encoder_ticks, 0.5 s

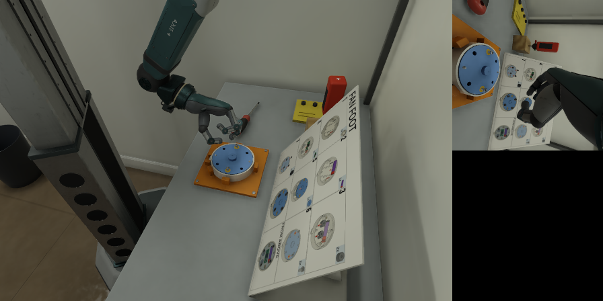R joints 35 98 119 -98 -60, 328 -213 150, 16 -75 -65, 99 16 6, 7, tips 17 31 106, 18 63 108, 6 43 74. Torso joints 956. Base. Camera 248 -704 632, 11 69 -71, 98 -21 -5
2445,3159,3399,938,1365,7,17,31,106,18,63,108,6,43,74,956,0,0,2048

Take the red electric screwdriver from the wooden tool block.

2445,3158,3399,938,1365,89,17,-9,124,21,106,124,6,102,125,956,0,0,2048
